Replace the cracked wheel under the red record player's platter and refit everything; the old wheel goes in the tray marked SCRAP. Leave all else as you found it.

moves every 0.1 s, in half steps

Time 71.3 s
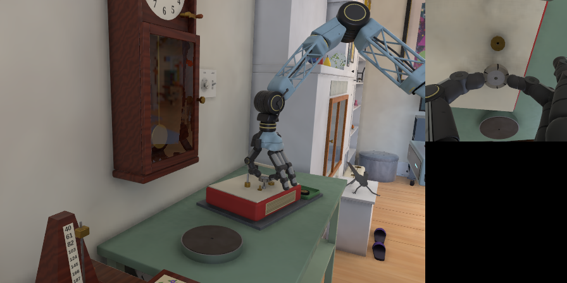C511 R550585536499600500577501436034t500470658i530600674m500527660r470600674e631444574

R511426530500494500500r500494503
R520438557500490500500
R529464579499484498500i500498501r500497501
R535488595499482498500r500498501
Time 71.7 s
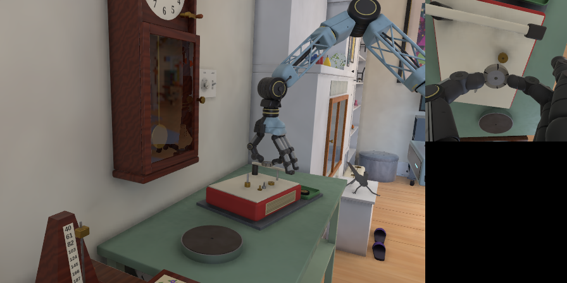C511 R555575549500600500582501443034t500470658i530598675m500527660r470596676e642438579

R535496599500480500500
R537500600500480500500
R538500602500478500500
R537502604499478498500
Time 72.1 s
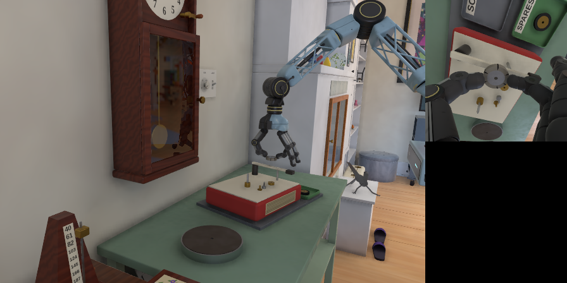C511 R563574570499600500590501456034t500470658i530597676m500527660r470595677e653438589

R536500603500480496500
R535502599499480494500
R535508595498480492500
R530530581498480492500
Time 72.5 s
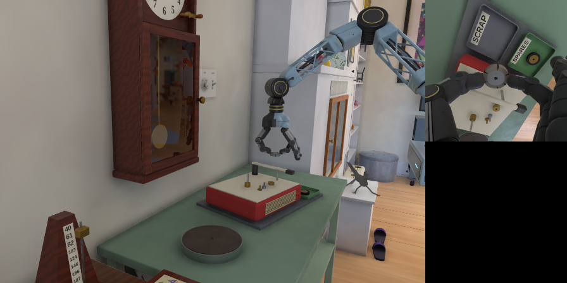C511 R570576590504600499595496470034t500470658i530597676m500527660r470595677e663442599

R522554565498482492500
R513578538500482491500
R505592515498486492500
R498590501499490494500
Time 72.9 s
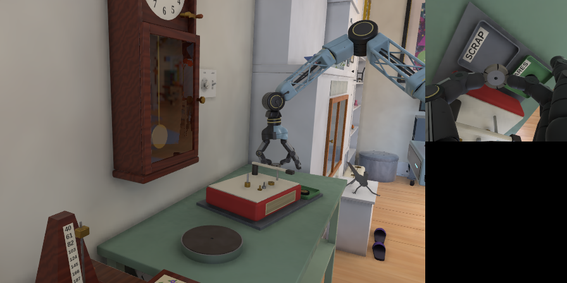C511 R573592597510599498598490481034t500470658i530597676m500527660r470595677e659454608

R499576498500496496500
R501552497501498497500
R500532500
R500514500
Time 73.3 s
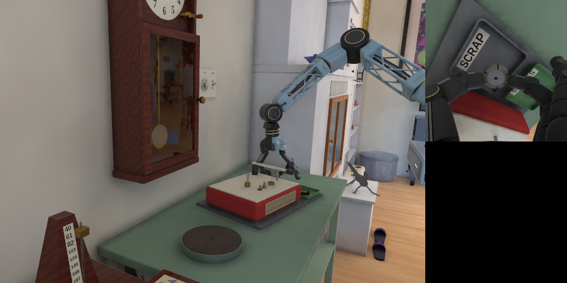C511 R573602597512599498598488483034t500470658i530597676m500527660r470595677e654461611

hold
hold
hold
R501518502500504500500
R501538502500508500500
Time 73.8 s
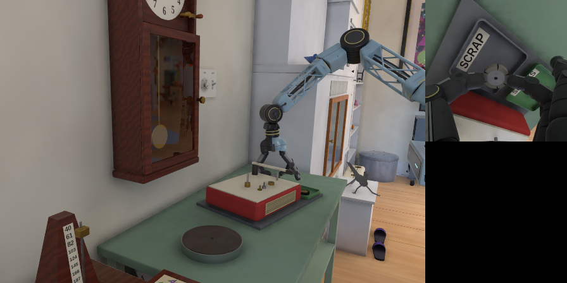C511 R573603597512599498598488482034t500470658i530597676m500527660r470595677e653462611

R501546502
R501536502t500505498i500499500m500492497
R502520499t500502499m500497499
R500508500t500499500i500501500m500501500
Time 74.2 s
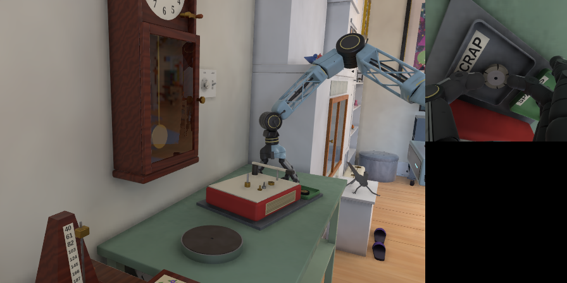C511 R573611597512599497597488479034t500470658i530596676m500527660r470595677e650467612

Ri500501500
Rt500498500m500502500
Rt500496500i500510494m500504500r500511494
Rt500493501i500515491m500507500r500517491
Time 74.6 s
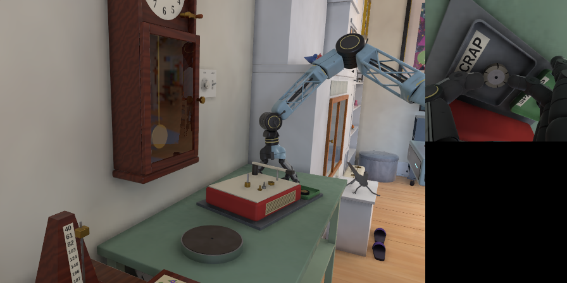C511 R573611597512599497597488479038t500468658i530599675m500529660r470597676e650467612

Ri500516490m500506501r500523486
Ri500515489r500516489
R500498500i500513490r500510492
R500486500i500510492r500505496
